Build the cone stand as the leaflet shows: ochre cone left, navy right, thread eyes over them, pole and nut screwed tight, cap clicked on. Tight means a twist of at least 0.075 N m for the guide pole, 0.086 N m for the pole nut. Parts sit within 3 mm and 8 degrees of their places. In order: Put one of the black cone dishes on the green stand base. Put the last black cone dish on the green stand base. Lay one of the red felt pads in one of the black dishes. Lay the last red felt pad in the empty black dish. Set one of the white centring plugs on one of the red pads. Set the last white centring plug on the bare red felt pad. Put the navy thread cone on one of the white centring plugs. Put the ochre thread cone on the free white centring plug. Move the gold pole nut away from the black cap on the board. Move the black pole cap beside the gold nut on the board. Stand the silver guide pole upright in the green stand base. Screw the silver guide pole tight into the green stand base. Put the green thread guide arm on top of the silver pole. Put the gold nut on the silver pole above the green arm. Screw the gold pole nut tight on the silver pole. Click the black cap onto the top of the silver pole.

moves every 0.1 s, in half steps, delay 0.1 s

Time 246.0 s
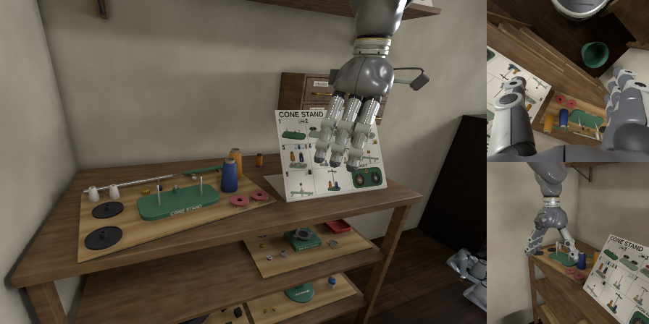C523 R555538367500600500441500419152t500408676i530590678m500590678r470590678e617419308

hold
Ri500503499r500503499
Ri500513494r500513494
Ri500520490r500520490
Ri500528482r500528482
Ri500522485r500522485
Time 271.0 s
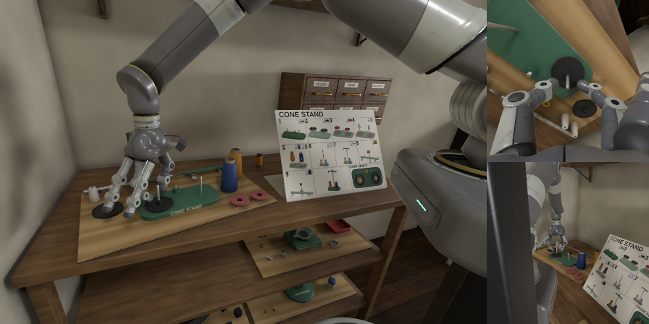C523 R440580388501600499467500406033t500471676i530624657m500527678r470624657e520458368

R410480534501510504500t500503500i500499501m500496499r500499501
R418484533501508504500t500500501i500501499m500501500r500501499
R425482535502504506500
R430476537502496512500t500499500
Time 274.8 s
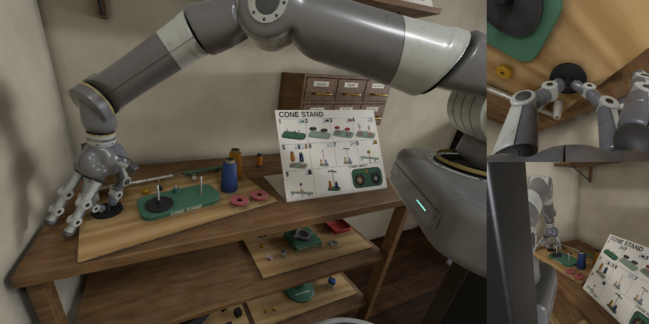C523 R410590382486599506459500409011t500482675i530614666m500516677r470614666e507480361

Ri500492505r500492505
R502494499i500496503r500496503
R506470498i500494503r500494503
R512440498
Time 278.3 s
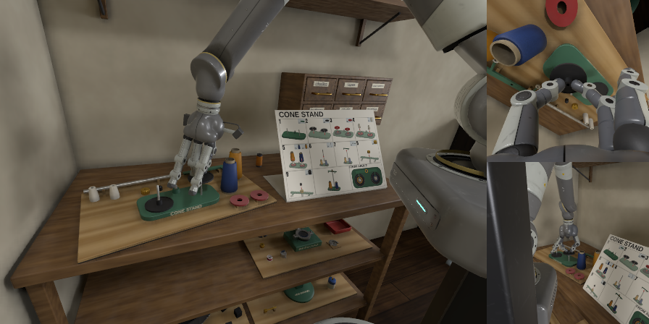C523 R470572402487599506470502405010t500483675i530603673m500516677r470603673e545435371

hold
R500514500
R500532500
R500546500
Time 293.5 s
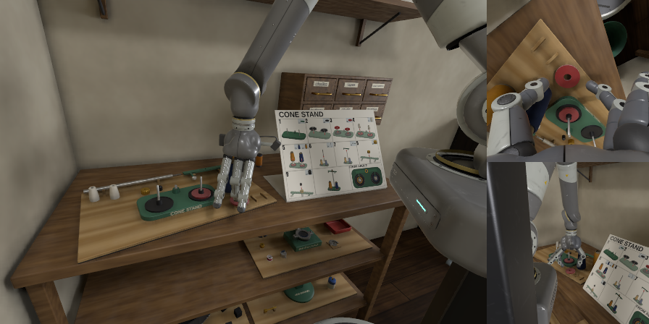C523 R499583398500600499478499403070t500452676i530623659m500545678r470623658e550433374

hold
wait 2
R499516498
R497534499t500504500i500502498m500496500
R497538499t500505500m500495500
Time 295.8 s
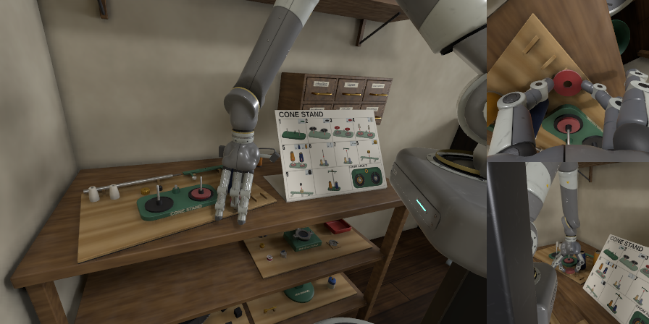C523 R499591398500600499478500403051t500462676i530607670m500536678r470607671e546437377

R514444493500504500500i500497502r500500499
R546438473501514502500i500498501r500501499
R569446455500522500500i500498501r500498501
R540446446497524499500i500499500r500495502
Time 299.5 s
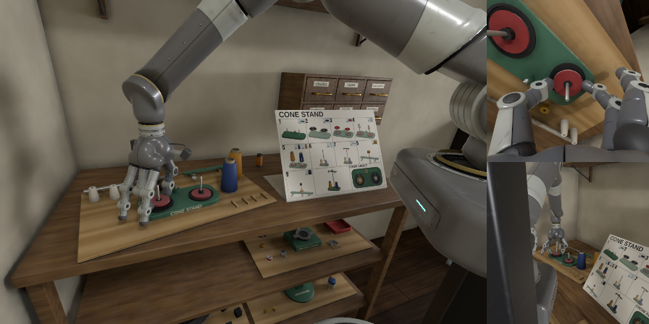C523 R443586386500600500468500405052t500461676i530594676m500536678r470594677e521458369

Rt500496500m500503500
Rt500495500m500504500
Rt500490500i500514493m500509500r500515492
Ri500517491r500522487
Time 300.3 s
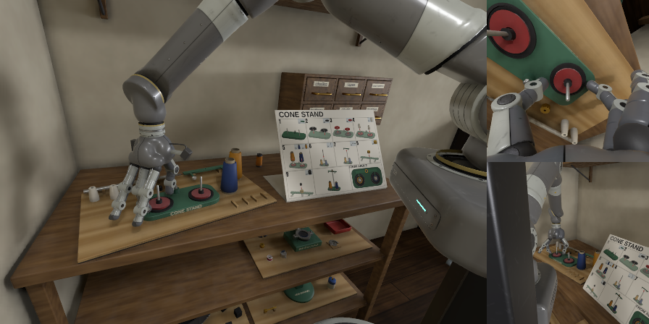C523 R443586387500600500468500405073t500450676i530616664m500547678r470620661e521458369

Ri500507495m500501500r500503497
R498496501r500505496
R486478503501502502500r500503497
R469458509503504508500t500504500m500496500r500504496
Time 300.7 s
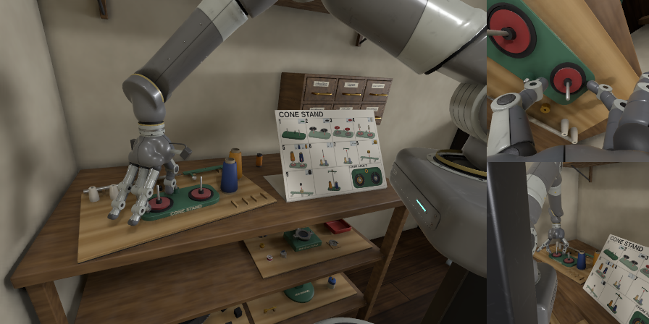C523 R443585387500600500468500405074t500450676i530624657m500547678r470622659e521458369

R437456520506510517500t500512500i500501499m500488500
R408466528508514523500
R401478531510516524500t500512500m500488500
R406484529512514523500t500502499m500497499
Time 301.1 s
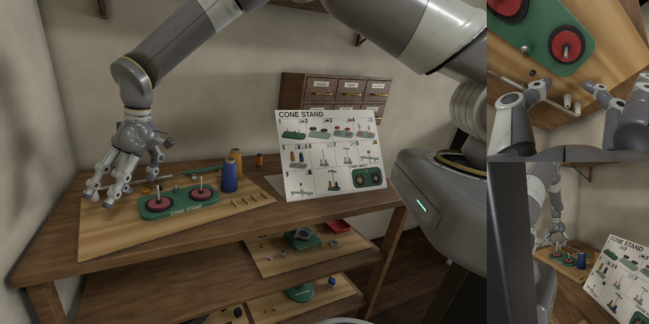C523 R427577392487599505460500408055t500459676i530623659m500537678r470624657e520459368

R424488520509510520500t500505499i500499500m500492499r500497503
R446496517507508514500t500501500i500502498m500499500r500501500
R464504513506506511500t500504499i500501499m500495499r500499501
R477508508t500503500i500505496m500499500r500501499
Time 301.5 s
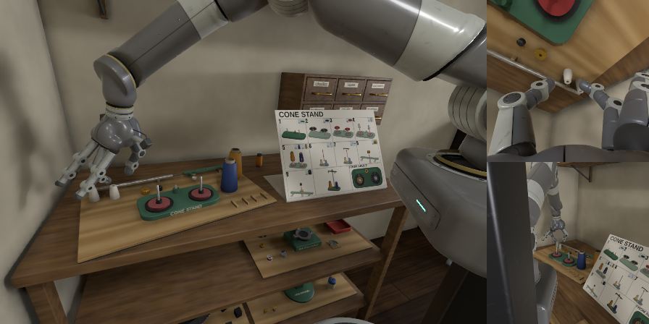C523 R412575396476596513453500412045t500463676i530620661m500532678r470624657e515465365

R489508504501500504500t500502500m500497500
R494508502t500504499i500501499m500494499r500499500
R498504501t500501500i500501499m500499500r500503497
Rt500504499i500499501m500495499r500502498
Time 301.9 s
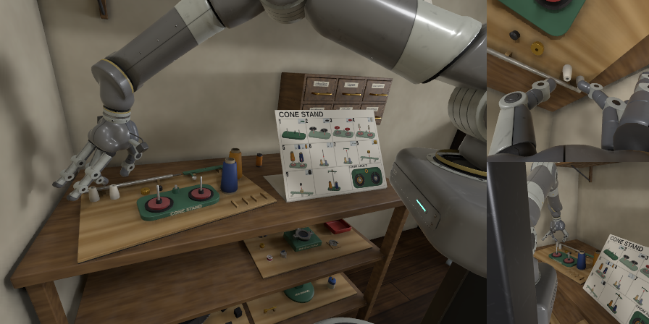C523 R409576397474596514452500412038t500466675i530623658m500528677r470620661e514468365

Rt500500501i500502498m500503501r500505496
Rt500500501i500501499m500503501r500505496
hold
Ri500502498
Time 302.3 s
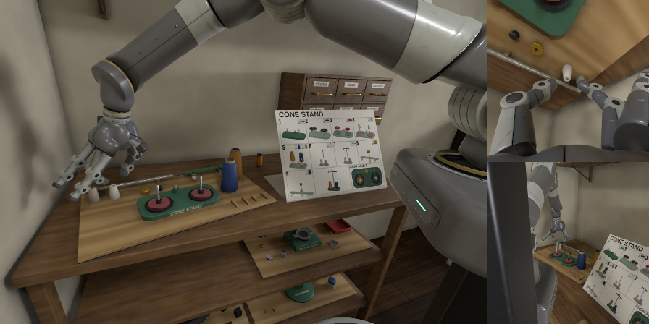C523 R409577397474596514453500412039t500467676i530623659m500529678r470622659e514468365

Ri500503497
Rr500501499
R500502500
R496518501
R493536505
R491544505
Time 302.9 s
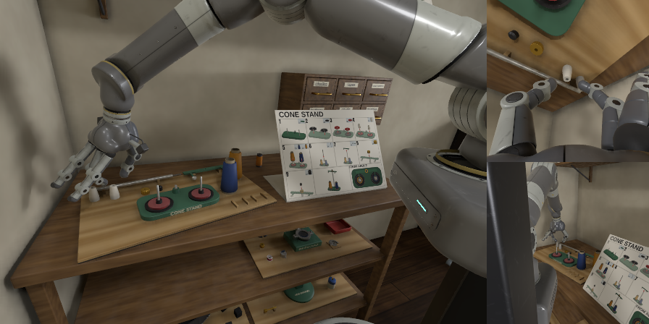C523 R409578397474596514453500412040t500467676i530622659m500530678r470625657e513469365

R491540505t500505500i500502498m500496500
R491534505m500495500
R491528505t500505500
R496516501t500505500i500503497m500495500
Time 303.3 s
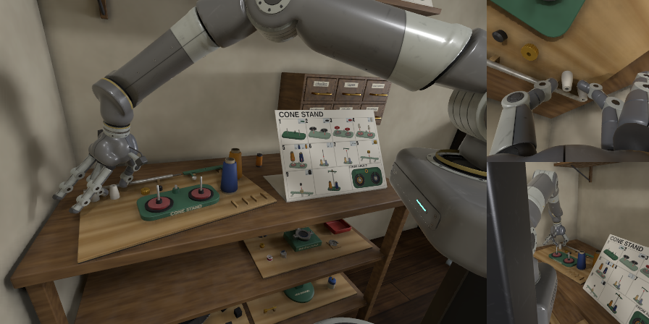C523 R407587398474596514452500412034t500470676i530622660m500527678r470625657e510477366

R500504500t500505500m500495500
Rt500505500m500495500
Rt500505500m500495500
Rt500505500m500495500
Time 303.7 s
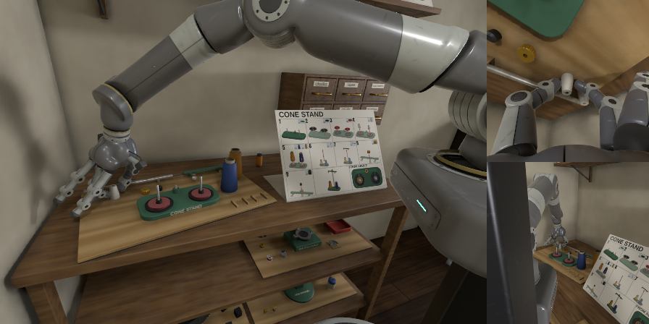C523 R406589399474596514453500412023t500475676i530621660m500522678r470625657e510478366

R500500500t500505500m500495500
Rt500502499m500497499
Rt500505497i500501499m500491496r500496503
Rt500509496i500497502m500484493r500493506
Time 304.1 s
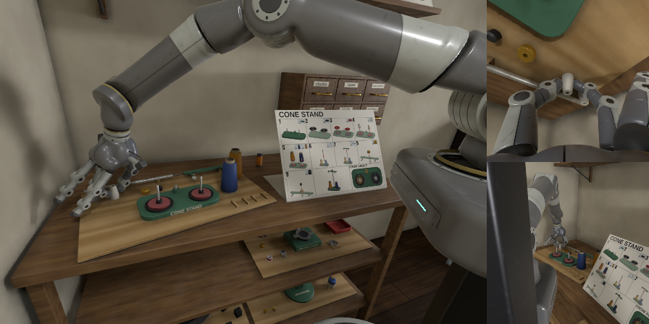C523 R406589399474596514453500412018t500478676i530621660m500519679r470625657e510478366

Rt500511496i500494505m500483493r500493506
Ri500493505r500492506
Ri500495504r500492506
Ri500496503r500492506
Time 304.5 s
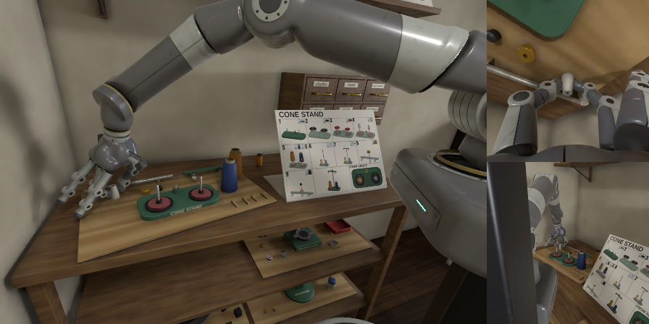C523 R406589399474596514453500412015t500479675i530614666m500518677r470617663e510479366

Ri500494504r500492505
R502496499i500497502r500492505
R515480495r500492505
R534460488i500499501r500492505
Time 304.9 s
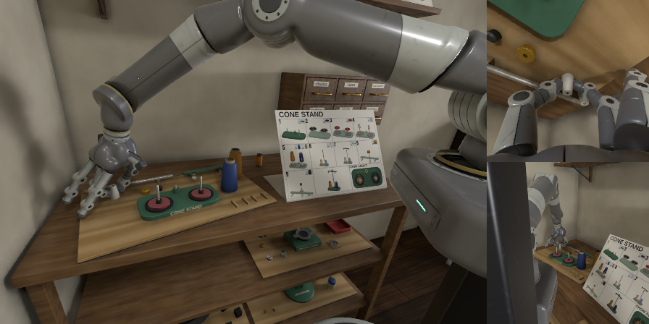C523 R406589399474596514453500412015t500479675i530607671m500518677r470607670e510478366

R560446479e536408481
R581444472e549394476
R591446468i500500499e559396480
R594450471
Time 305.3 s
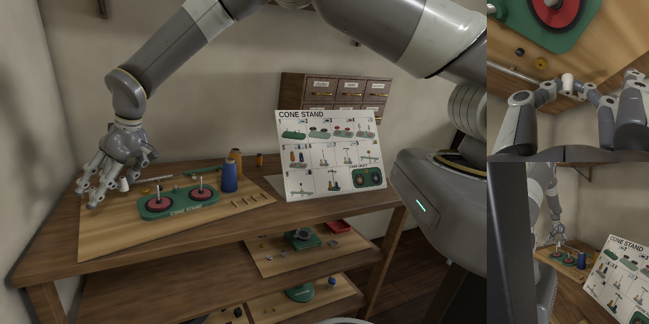C523 R418579394473595514453500412015t500479675i530607671m500518677r470600675e518460363

R586458472i500500499
R574466474i500494503
R555478481i500492505
R540488488i500492504
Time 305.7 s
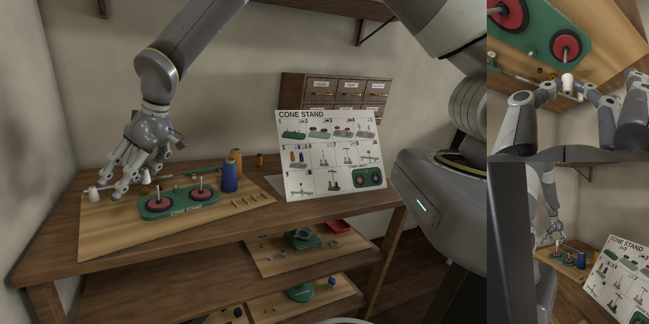C523 R437569388473595514453500412015t500479675i530605671m500518677r470599675e531441359

R525498491
R515504495
R508508497i500497501
R502508499
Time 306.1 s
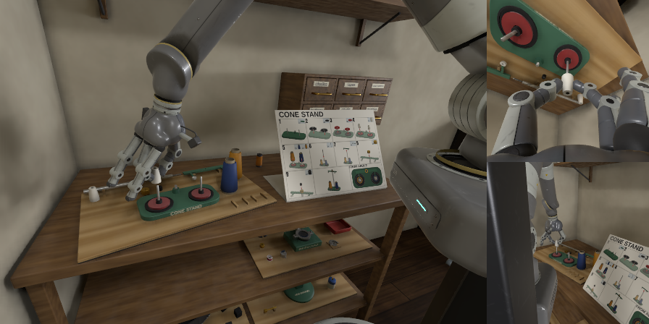C523 R443568386474595514453500412015t500479675i530597675m500518677r470599675e534437358

R500506500
hold
R500500500
hold
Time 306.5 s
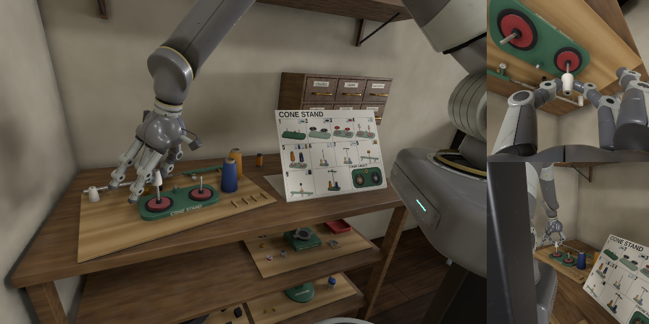C523 R444569386474596514453500412015t500479675i530595676m500518677r470599675e534438358

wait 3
R502502499501500502500
R502506499500500506500
R502510499
R500510500
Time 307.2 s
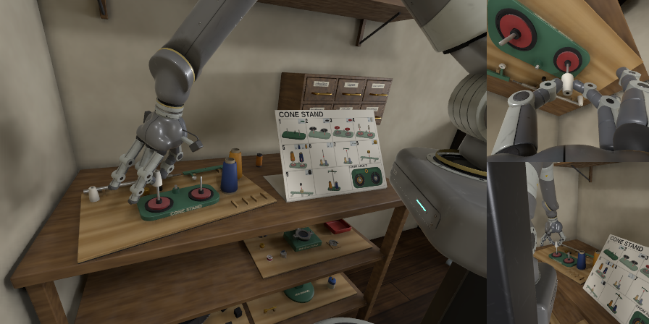C523 R444570386472595514453499412015t500479675i530595676m500518677r470599675e534438358

R500508500
hold
hold
hold
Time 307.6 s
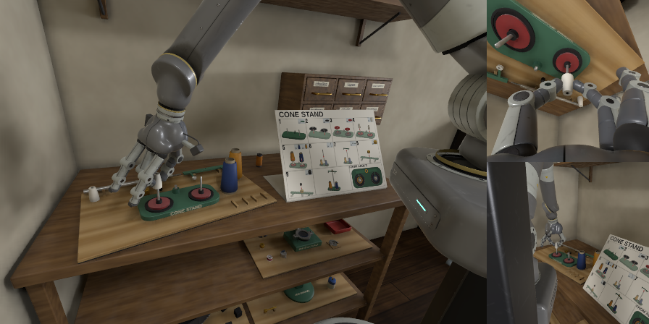C523 R444571386471595514453499412015t500479675i530595676m500518677r470599675e534438358

hold
R500518500
R500536500
R500546500
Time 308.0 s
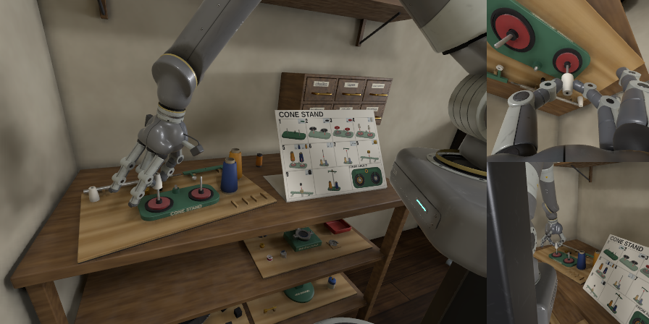C523 R444573386471595514453499412015t500479675i530595676m500518677r470599675e533439358

R501542497t500508497m500488495
R502524499t500503499m500496499
R502510499t500499500m500501500
Rt500498500m500502500
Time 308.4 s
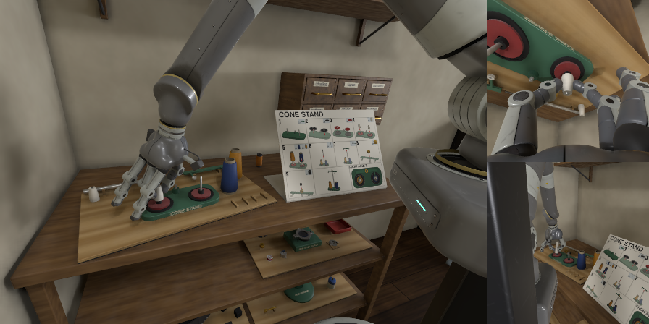C523 R444581386471595514452499412016t500479675i530595676m500518677r470599675e529443359

Rt500497500m500503500
Rt500496500m500504500
Rt500488500i500514493m500512500r500512492
Ri500520489r500515491
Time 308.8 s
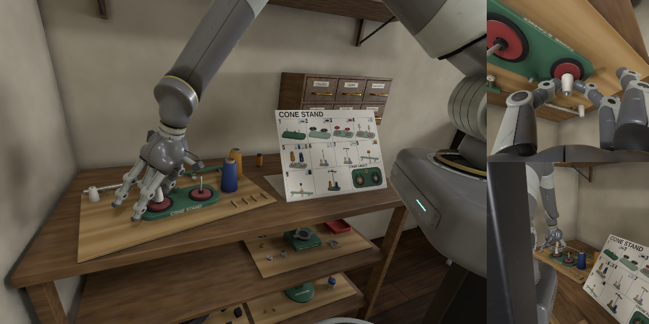C523 R444581386471595514453499412022t500476676i530595676m500521678r470599675e529443359

Rt500492500i500522486r500516490
Ri500516489r500514489
Ri500511491r500508493
Ri500507494
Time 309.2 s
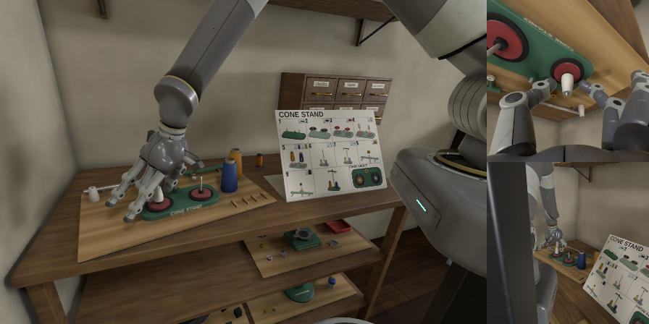C523 R444581386471595514453499412042t500466676i530617663m500532678r470617664e529443359

Rr500507494
R500494500i500503497
R500470500i500503497
R498444501499506498500i500505496
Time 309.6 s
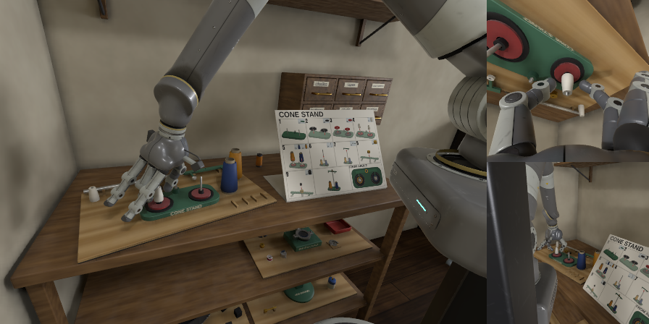C523 R444581386471595514453499412043t500466676i530620661m500532678r470620661e529443359

R485436499495534493500t500503499i500504496m500495499r500502498
R470444498489564487500t500502500i500505495m500499500r500503497
R458470496486582484500t500504499i500503497m500495499r500502498
R459494497485588486500t500499501i500505496m500501501r500503497
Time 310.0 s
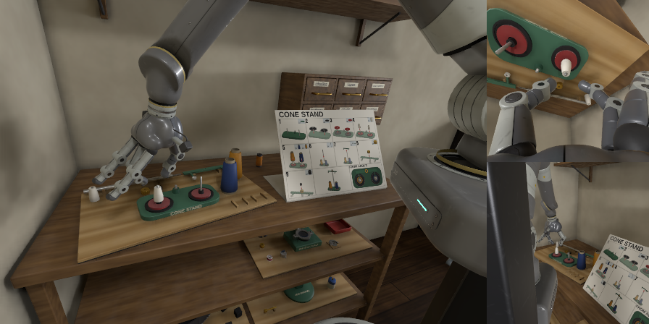C523 R441568386479597516432498427039t500467675i530620661m500530677r470622660e530441353

R459504497481588490500t500500501i500503497r500504496
R460504499478588493500i500503497
R462504501478588497500i500505496
R462504501479588501500i500503497
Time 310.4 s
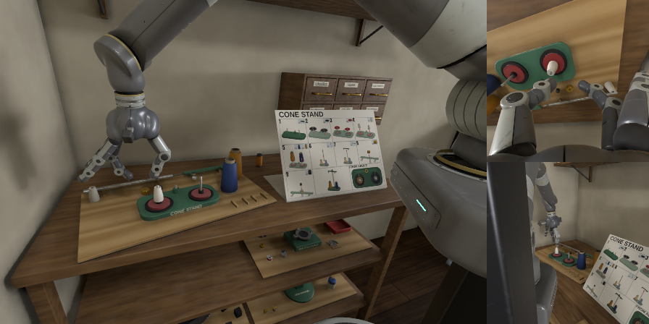C523 R432568385497600509401499486040t500467676i530619662m500530678r470621660e518454350

R464504500479586505500
R466506499480586509500i500505496
R467504503481588513500i500503497
R466504501484588516500i500503497
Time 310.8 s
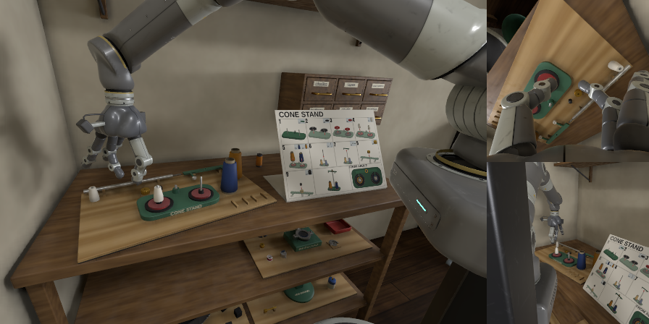C523 R424569385496600495414499552039t500468676i530619662m500530678r470621660e512464353

R466504499488588519500i500505496
R467504497488588521500i500503497
R467504497493586524500i500506494
R467504497498586524500
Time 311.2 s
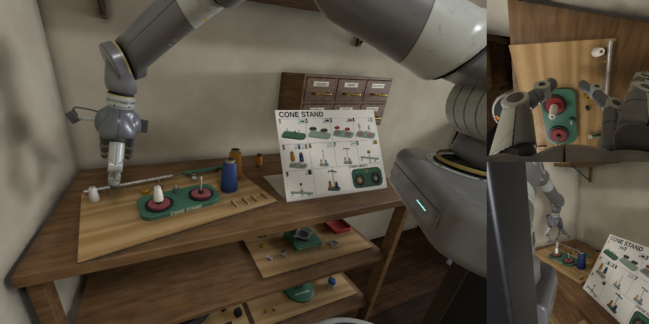C523 R416570384479597493467500594039t500468676i530620661m500530678r470621660e513462351

R468504494502584523500i500505496
R470504493505580520500
R471504495509574518500
R471504495512572517500i500504496
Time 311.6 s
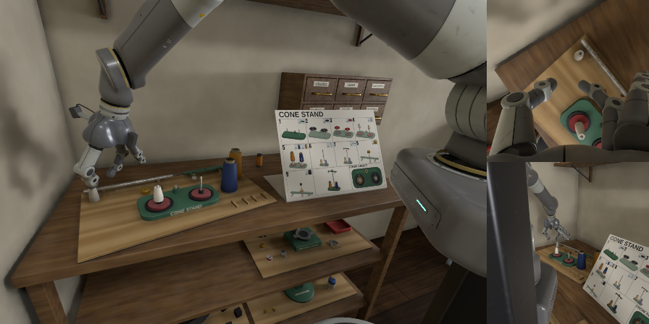C523 R409571384465593510530501595039t500468676i530621660m500530678r470621660e511462336

R469504496514570516500
R467508497515570514500
R466512501515564512500i500504496
R470520506513550508500
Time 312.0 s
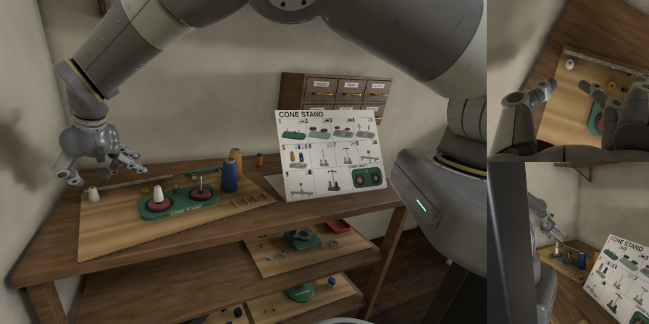C523 R402572384468587536576500566039t500468676i530621660m500530678r470621660e506478315

R476524510512536504500
R486524514508520504500
R491518512505508502500
R497510510
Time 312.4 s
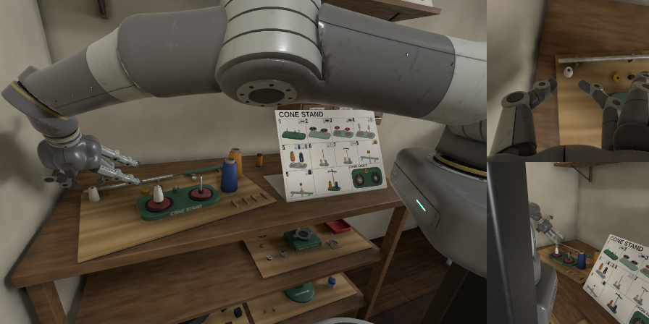C523 R397577386477583551591500541039t500468676i530621660m500530678r470621660e502498314

R498508505
hold
hold
hold
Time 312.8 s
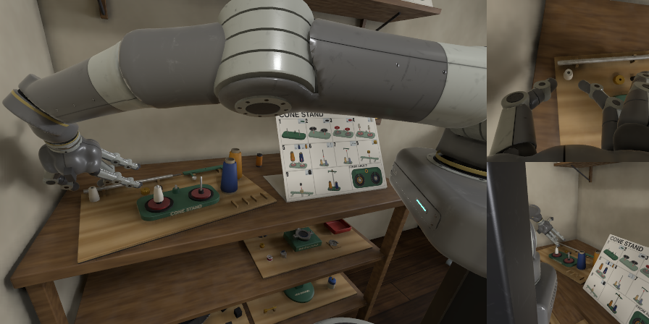C523 R396579387477582552592500540039t500468676i530621660m500530678r470621660e502500315

hold
hold
R500516511
R497532520
R494538525
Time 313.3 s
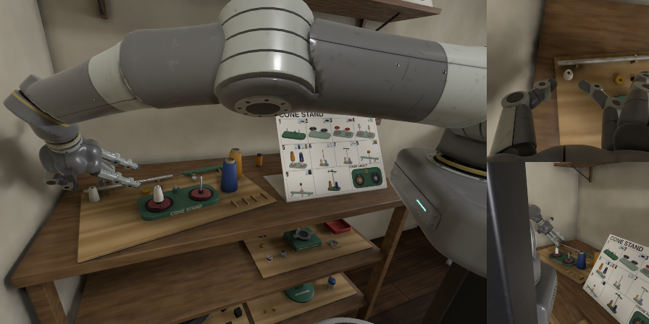C523 R396580388477582552591500540039t500468676i530621660m500530678r470621660e501501316

R491532522t500505500i500503497m500495500r500503497
R492528520t500506500
R493526515m500495500
R497516510t500506500m500495500r500504496
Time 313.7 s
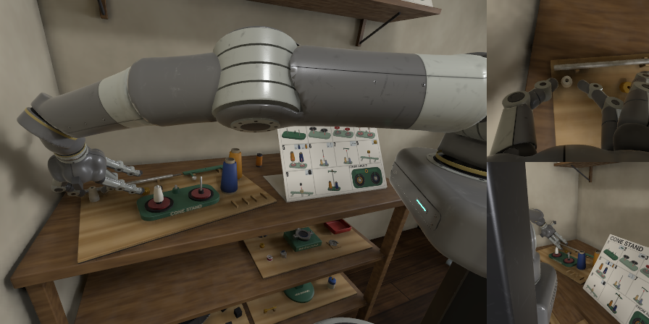C523 R395587393478582552592500540033t500471676i530621660m500527678r470621661e500507323

Rt500506500m500495500
R500498500t500506500m500495500
Rt500506500m500495500
Rt500506500m500495500
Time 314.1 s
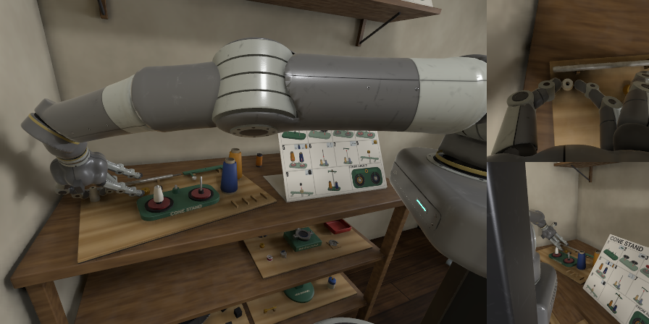C523 R394589394477582552592500540022t500477676i530620661m500522678r470620661e500509324

Rt500502499m500497499
Rt500506497i500502498m500490496r500502498
Rt500510495i500498502m500483493r500498501
Rt500511495i500494505m500482493r500495504
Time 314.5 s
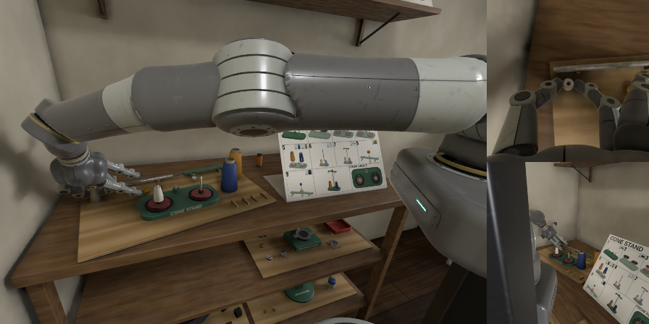C523 R394589394477582552592500540018t500479676i530620661m500520678r470620661e500509324

Rt500511496i500493506r500494505
Ri500492506r500496503
Ri500494504r500497502
Ri500495503r500497502
